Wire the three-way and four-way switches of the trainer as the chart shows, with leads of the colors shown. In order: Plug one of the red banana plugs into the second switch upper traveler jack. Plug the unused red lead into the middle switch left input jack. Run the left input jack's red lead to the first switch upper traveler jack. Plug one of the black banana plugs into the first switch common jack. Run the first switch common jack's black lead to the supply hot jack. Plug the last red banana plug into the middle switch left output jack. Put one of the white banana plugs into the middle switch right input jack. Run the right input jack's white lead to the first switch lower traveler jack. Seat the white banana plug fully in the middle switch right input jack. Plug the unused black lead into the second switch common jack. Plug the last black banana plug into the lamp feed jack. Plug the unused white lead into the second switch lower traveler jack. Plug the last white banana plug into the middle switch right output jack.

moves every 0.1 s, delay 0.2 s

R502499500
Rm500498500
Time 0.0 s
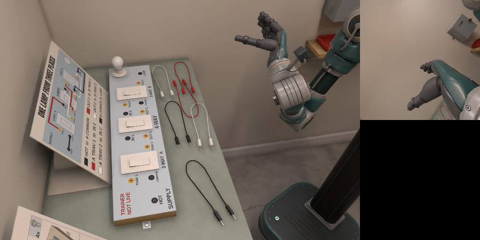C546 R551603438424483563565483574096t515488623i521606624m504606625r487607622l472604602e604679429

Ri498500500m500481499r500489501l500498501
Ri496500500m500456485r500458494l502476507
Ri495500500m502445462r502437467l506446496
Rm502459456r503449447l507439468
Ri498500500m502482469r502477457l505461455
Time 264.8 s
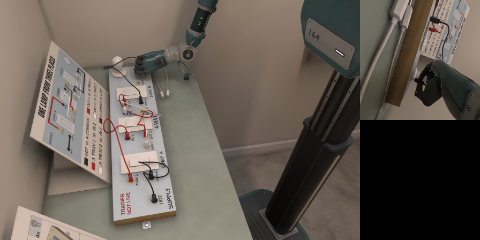C546 R458680497424540551441490420000t518535606i518555608m506545563r490543556l478542551e538585506

Rt504520488i505481485
hold
hold
R503502497
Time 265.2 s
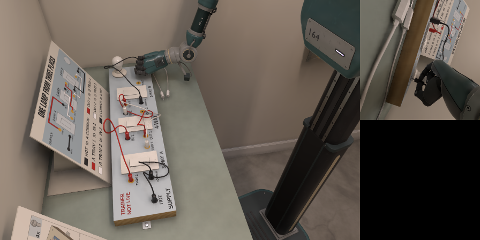C546 R458680497424540551441490420000t518536606i519555608m506545562r490543556l478542551e538585506

R504501497
R505502497
R505504497
R506505497
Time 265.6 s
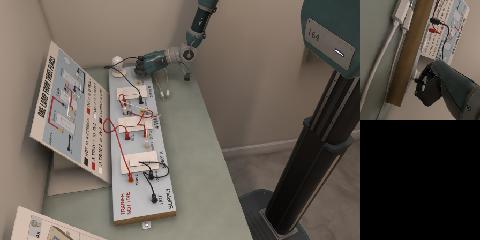C546 R459680497424540551441490420000t518536606i519555609m506545562r490543556l478542551e538585506

R505505497
R503505498
R501505498
hold
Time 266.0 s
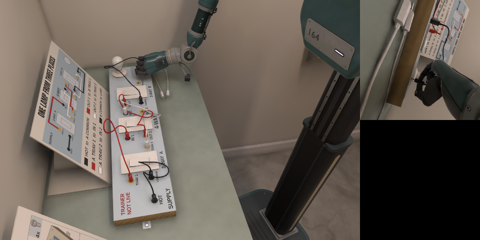C546 R459681496424540551441490420000t517536606i519555609m506545562r490543556l478542551e538586506

hold
R501501499
R502502499
R502503499
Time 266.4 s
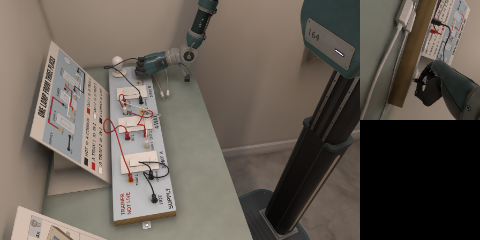C546 R459682496424540551441490420000t517536606i519555609m506545562r490543556l478542551e538586506

R503505500
R504508500
R505511501
R506513501
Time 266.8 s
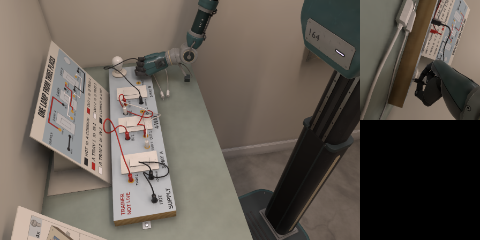C546 R459682496424539551441490420000t517536606i518556609m506545562r490543556l478542551e538587505

R507514501t504519488i505480485
hold
hold
hold
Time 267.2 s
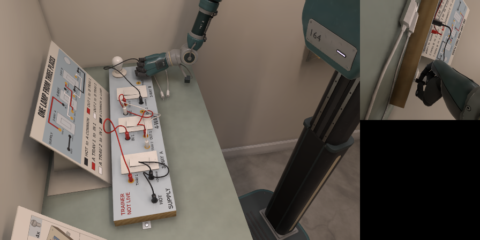C546 R459683496423539551441489420000t515537605i518557609m506545562r490543556l478542551e538588505

hold
hold
R503499499t505517490i505480486
R501495497t505514492i504482488
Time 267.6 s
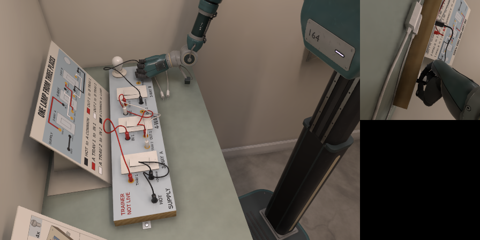C546 R459684496424540551441490420000t515537605i518557609m506545562r490543556l478542551e538589505

R501494497t504512492i504484489
Rt503511493i503486490
Rt502511493i503487491
R502496499t502510494i503488492
